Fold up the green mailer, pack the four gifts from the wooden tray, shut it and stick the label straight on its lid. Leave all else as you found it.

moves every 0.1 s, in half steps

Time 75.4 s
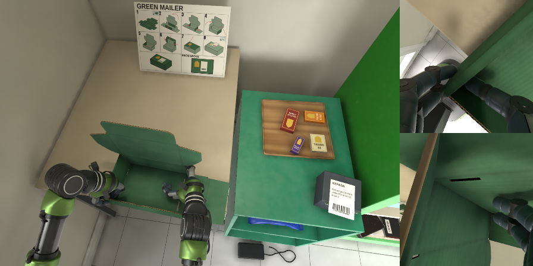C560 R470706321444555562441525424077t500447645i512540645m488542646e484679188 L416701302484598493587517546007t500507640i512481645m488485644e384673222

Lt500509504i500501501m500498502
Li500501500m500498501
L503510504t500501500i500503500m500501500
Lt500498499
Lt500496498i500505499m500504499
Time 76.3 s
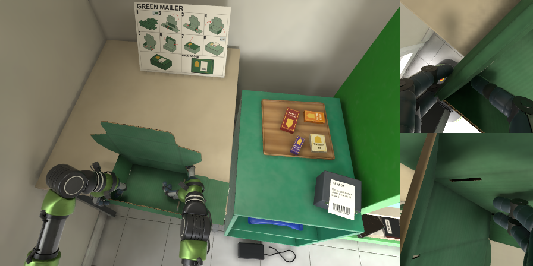C560 R470706322444555562441525424076t500448645i512541645m488542646e484679188 L417702302487599494589515544021t500515643i512475647m488479646e384673221

L503534505501504496500t500502500
L501538506
L499534504500504500500t500497500i500507499m500506499
L499524504t500485494i500516495m500516495
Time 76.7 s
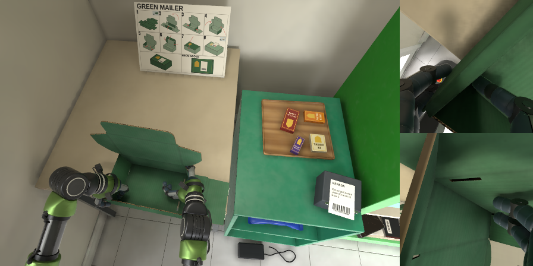C560 R470706322444555562441525424076t500448645i512541645m488542646e484679188 L417706302488599494589513543023t500516643i512474647m488477646e383673220

L498514502t500476488i500524492m500524491
L496510503500498500500i500523492m500524491
L499508504500494498500t500487494i500523492m500524491
L501506506502490498500t500495499i500522492m500523491
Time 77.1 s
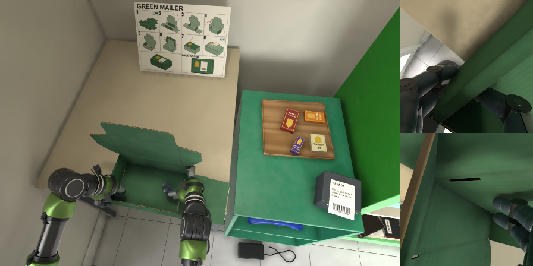C560 R470706321444556562441525424076t500448645i512540645m488542646e483679188 L415707302488599494589514544000t500499636i512483644m488485644e383674219

L499504504503484495500
L499504504505478493500
L496504503506474491500i500519492
L496504503506472489500t500492497
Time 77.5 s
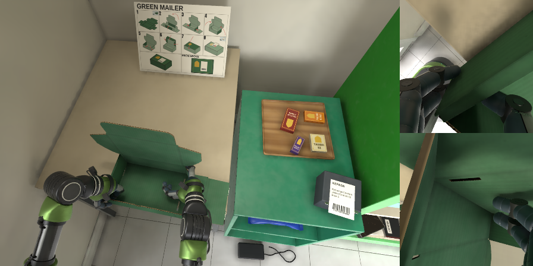C560 R470706322444556562441525424076t500448645i512540645m488542646e484679188 L415707302492600495583509555000t500501638i512485645m488486644e382675217

L496504501506470489500
L496504501506468491500t500491496i500517492
L496504499506470491500
L496504499507472493500
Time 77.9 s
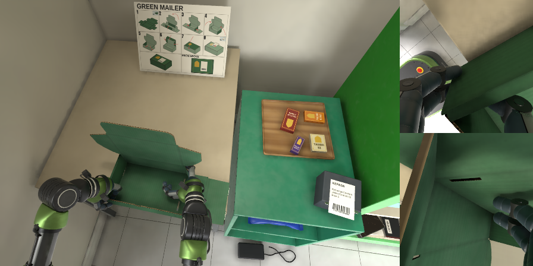C560 R470706322444556562441525424076t500449645i512541645m488542646e484679188 L414707301498600499574502567000t500503640i512487645m488486645e380676212

L496504499505478495500
Lt500488494i500514493
hold
L498506500498494498500
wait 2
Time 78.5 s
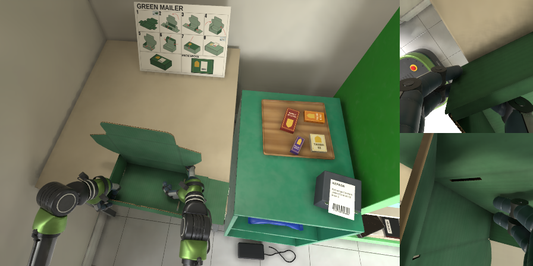C560 R470706322444556562441525424076t500449645i512541645m488542646e484679188 L414706301499600501570500572001t500504640i512487645m488487644e379677210

L498510500491496506500
L500516502484498511500
L501522504477500519500
L501526504475502519500
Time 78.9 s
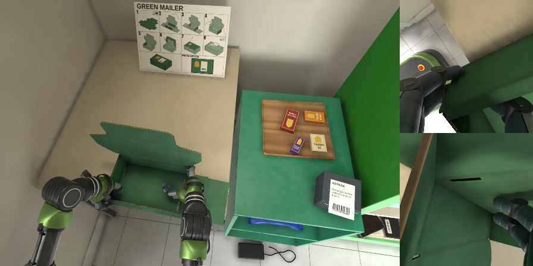C560 R470706322444555562441525424076t500449645i512541645m488542646e483679188 L414707302493600495570509570000t500504639i512487645m488486644e381676213

L500532502475502519500
L498536502477502519500
L498538500481502516500t500486492m500517492
L496540501484502513500
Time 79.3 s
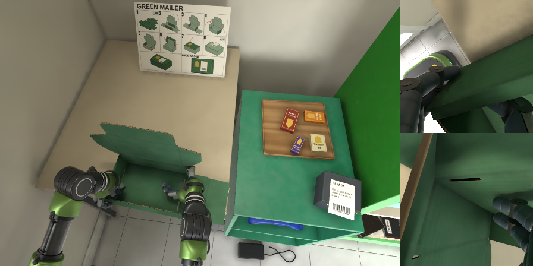C560 R470706321444555562441525424076t500448645i512540645m488542646e483679188 L415708302483597485571523567000t500502638i512484644m488486644e384673221

L496540499
Lt500488495m500518493
hold
hold
L491530496503498495500
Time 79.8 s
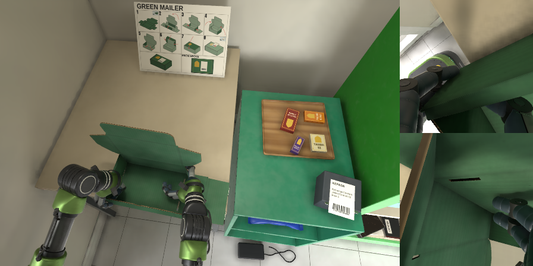C560 R470706321444555562441525424076t500448645i512540645m488542646e483679188 L415708302481597483571526565000t500501637i512483644m488485644e385672223

L491526496510498488500
L491520494516496480500
L491518494518496478500
L491514496518496478500
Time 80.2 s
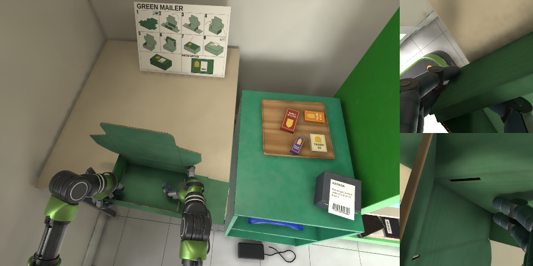C560 R470706321444555562441525424076t500448645i512540645m488542646e483679188 L415708302490599492573513567000t500502639i512485643m488486644e382675217

R500538500t500505501i500502502 L491510496518498478500
R504528501t500510501i500498502m500496500 L493506497520498478500
R512516500t500516500i500493502m500491500 L493504497520498478500t500486491
R528498498t500519499i500490501m500488499 L494504499515498483500
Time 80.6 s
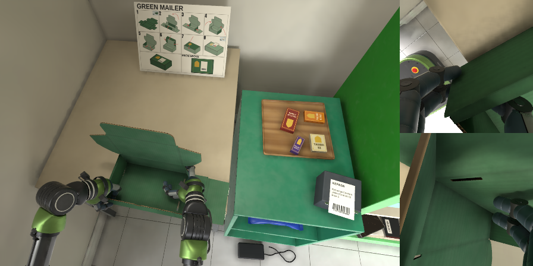C560 R470706322444556562441525424070t500453645i512542645m488539646e484679188 L414707301502600503574497568000t500504640i512486644m488488644e379677209

R546476495t500519498i500486500m500488499 L496504499
R559450480t500525495i500481497m500484497
R562422465t500520495i500484497m500486497
R556410444500502500500t500527490i500476493m500476493
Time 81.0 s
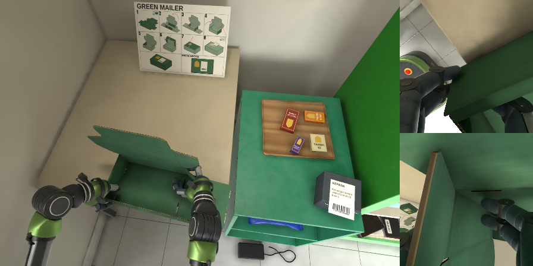C560 R479700320446558561442528423029t500478642i512523644m488523644e484679187 L414707302506600506574492567000t500504640i512486644m488487644e378678206

R538404435495506505500t500522491i500479494m500479494
R506424450487508509500t500518493i500482495m500482495
R491454473t500512496i500488497m500488497
R488482492493504504500t500511497i500488497m500490498 Lt500484492i500518493m500520492
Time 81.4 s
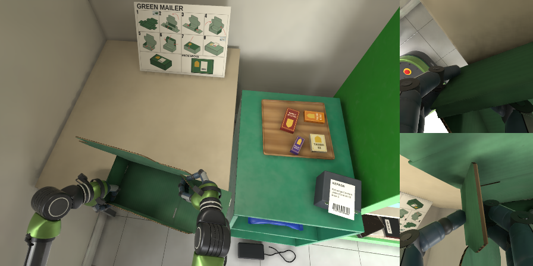C560 R483687311446559561438522424000t500492638i512508641m488506641e484680182 L414707301507600507574491567001t500503639i512484645m488486645e377678206

Rt500507499i500492499m500494499
Rt500510497i500491497m500493498
Rt500513494i500488495m500490496 Lt500484491i500520492m500521491
R500498498t500515492i500487494m500489495 L500498498500500500500
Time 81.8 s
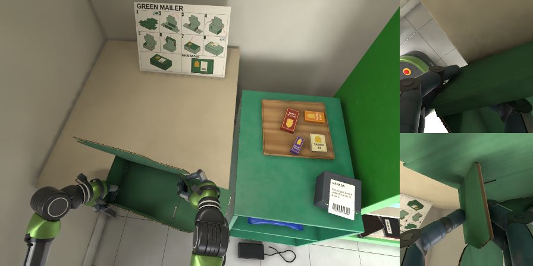C560 R482686311447559560438521425000t500492640i512508643m488505642e484679183 L414707301507600507574490567001t500503640i512484646m488485646e377678205

hold
Rt500517492i500484493m500486494
hold
Rt500517491
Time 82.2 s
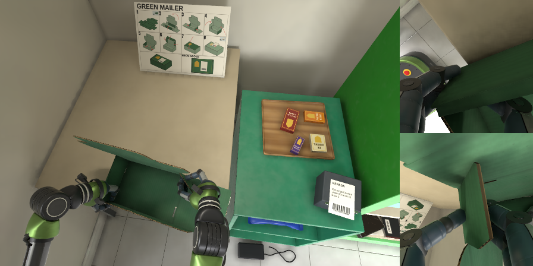C560 R482686311447559560438521425000t500492640i512507644m488505643e484679183 L414707301508599507575490566001t500503640i512485646m488486645e377678205

Rt500518491i500483492m500486493
R481492498493504505500t500519490m500485492 L500502498498494502500
R455480497484510511500 L500502498496490503500
R424468499473518518500 L500502498496490503500
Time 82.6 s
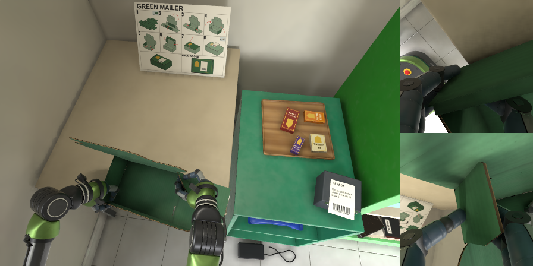C560 R479684311447560560434515426000t500491641i512507645m488504643e484679183 L413707301506600507574491567001t500502640i512484646m488485646e377678205

R399462504464524522500 Lt500483490i500521490m500522490
R384470511460524524500
R377484518460522522500
R376504525461518520500 Lt500488493
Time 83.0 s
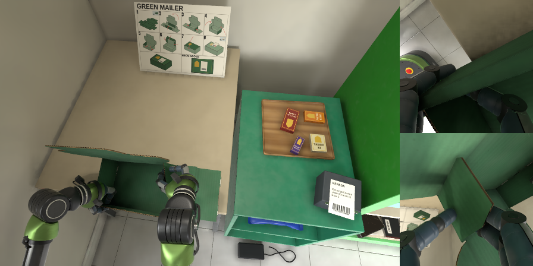C560 R466676314450564558422495438007t500477645i512502643m488499642e482678192 L412708300506600506572492569000t500495636i512478647m488482646e377678204

R375516529462514516500t500531487i500490494m500492495 Lt500491494
R380522532464510513500t500532487i500491494m500494496 Lt500495497
R382524534466508513500i500487492 Li500530488
R382532530464506515500
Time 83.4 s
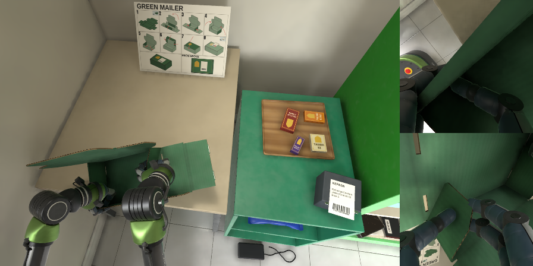C560 R450676321453570554415481450008t500478644i512509647m488499642e477674205 L412709299505600507571492570000t500491634i512475648m488483646e377678203

R385528529466506515500t500532486i500483489m500493495 Lt500497499
R388534520468502513500
R406526521478502511500t500521490i500492495m500486491 Lt500496498
R414536511
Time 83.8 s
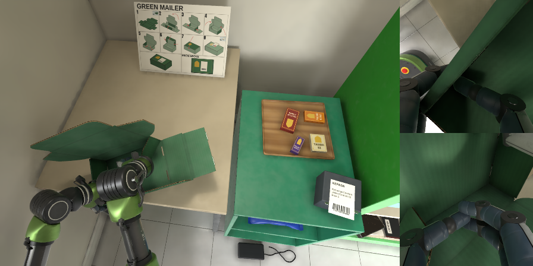C560 R435680325451574545415469458000t500496638i512499640m488500642e470669217 L413707301506599508571490570000t500494636i512479648m488487646e377678204

R436522515t500514494i500491496m500489494 Lt500492496i500526490m500520491
R445518513t500487508i500510506m500508505 Lt500489493i500523491m500517492
R456514507t500491508i500505506m500504505
R476508505500500500500t500494506
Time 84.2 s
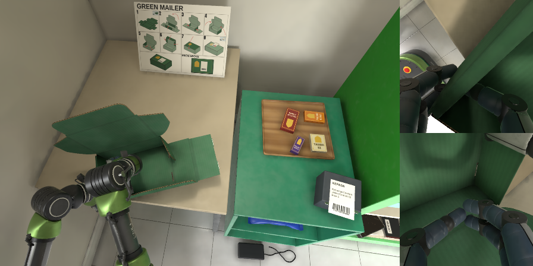C560 R425684328449574544415467458000t500489645i512505646m488505646e466666219 L414707301506600506572492569000t500496637i512481647m488489646e377678206

Rt500500502i500500502
Rt500505500
Ri500498499m500499499 Lt500488492
R498500498t500512494i500490495m500490495 L502500498
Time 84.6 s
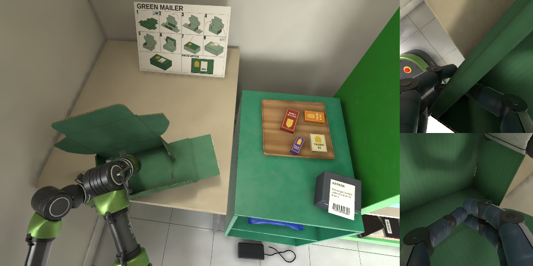C560 R424684328450575544415467459000t500493645i512504647m488504647e465666220 L414707301506600506572492569000t500496636i512481647m488489646e377678206

R490500500t500521487i500482490m500482490 L501500496500502500500
R482504502t500525483i500479488m500479488
R476506505t500517490i500486493m500486493 L499502496502502498500t500491495i500518494m500513494
R476508505t500509495i500492496m500492496 L499502496502502498500t500494497i500515495m500510496
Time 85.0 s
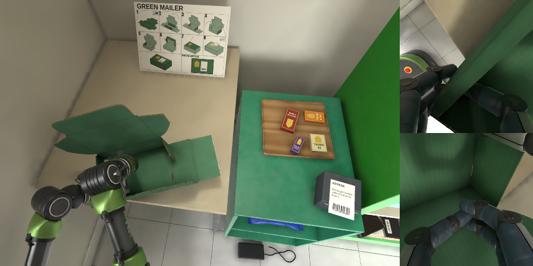C560 R422685328450575544415467459000t500498642i512500644m488500644e464666220 L414707301506600506572492569000t500496636i512481647m488489646e378678206

Rt500502499i500498499m500498499
Rt500496502i500502501m500503501 Lt500491495i500518494m500513494
Rt500496501i500502501 Lt500489493i500520493m500515493
Rt500497501i500502501 Lt500486491i500522492m500517492
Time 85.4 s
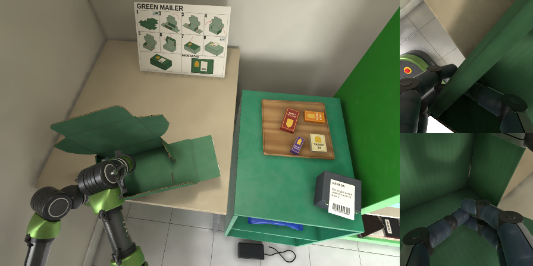C560 R420686329450575544415467459000t500495643i512502645m488502645e463665221 L414707301506600506573491568000t500496637i512480647m488489646e377678205

hold
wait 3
R502500498
hold
hold
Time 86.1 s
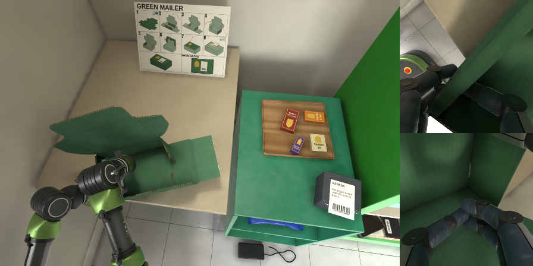C560 R420686329450575544415467459000t500494643i512502646m488502645e463665221 L414707301506600506573491568000t500496636i512480647m488489646e377678205

R502498500 Lt500486490
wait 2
R505498497493500507500 L501500496498504502500
R509498494484502513500 L503500493495508505500
R515500491473502520500 L506498491491514508500
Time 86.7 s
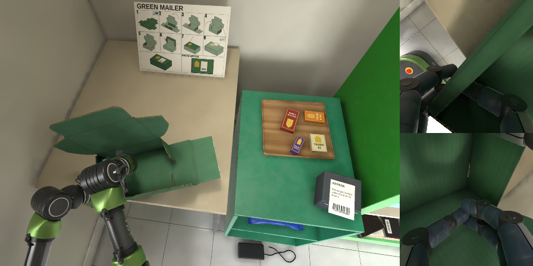C560 R420686329448574542416463460000t500494643i512502646m488502645e464665221 L414707300505600505574493567000t500496636i512480647m488489646e378678206

R520500490464502526500 L506498491490516510500t500489493i500517494m500512494
R522500489461502528500 L508496490490520512500t500492495i500514496m500510496
R522498489459502529500 L508496488490520512500
R520500488459502529500 L508496488490520512500
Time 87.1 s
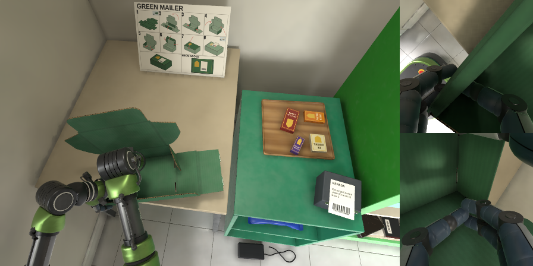C560 R423686327437573527423444471000t500494643i512502646m488502645e467662227 L415707299498600499581502559000t500496636i512480648m488488646e379677210

R516500489459502529500 L508496488490520512500
R506502491464502526500 L508496488490520512500
R490502492473502520500 L508494488490520512500
R475502495484502511500 L508496488488520513500
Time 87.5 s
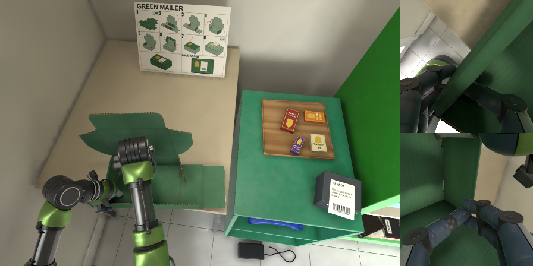C560 R424687325427567513432428486000t500494643i512502646m488502646e470658233 L416706297490599493586512549000t500496637i512480648m488488646e381676214

R467504496 L506496489490520512500t500491494i500515495
R467502498 L504498491493514507500
R471502498 L503502493
R481500498 L502502498498502500500
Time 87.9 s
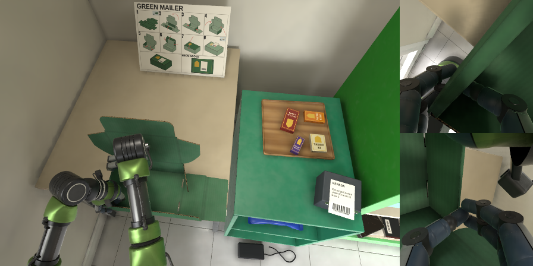C560 R419687325425566511433426489000t500494643i512502646m488502646e468656234 L416706296484598490589519541000t500496637i512480648m488488646e383675216

hold
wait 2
Lt500490493
hold
Ri500501500 L501498496
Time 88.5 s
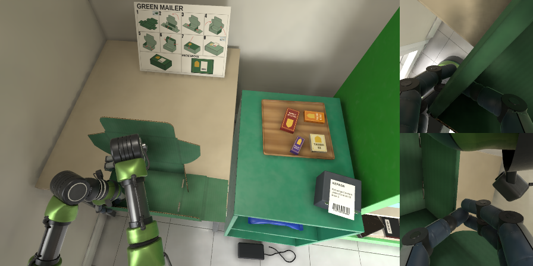C560 R418688325426566511433426489000t500494643i512502646m488502646e468656234 L417707296484598489589519540000t500496636i512480648m488488646e383675217

Ri500501500 L501494494
Ri500500501
Rt500499500i500500501
Ri500499500
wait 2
R497500496t500500501m500500501
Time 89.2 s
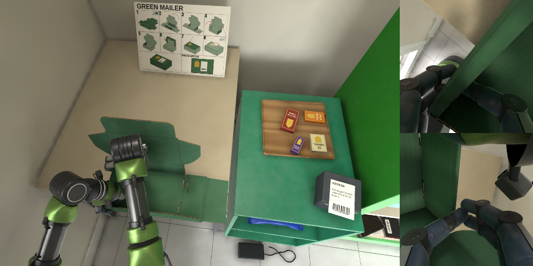C560 R418688325426566511433426489000t500494643i512502646m488502646e468656234 L417706295484598489590519540000t500496636i512480648m488488646e383675216

R493500495m500499500
R491504496
R491506498
R496510499
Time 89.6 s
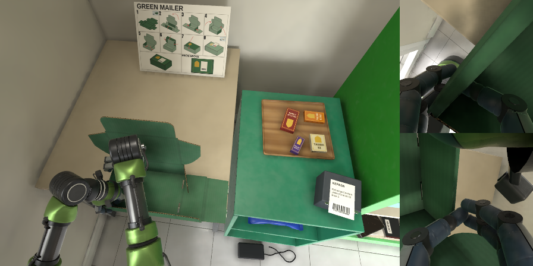C560 R417688325426566511433426489000t500494644i512502646m488502646e467656234 L417706295484598489590519540000t500496636i512480648m488488646e383675216

R498512498 Li500514496m500510496
R498514498
R497516496
R497520496t500509496i500492496m500491496
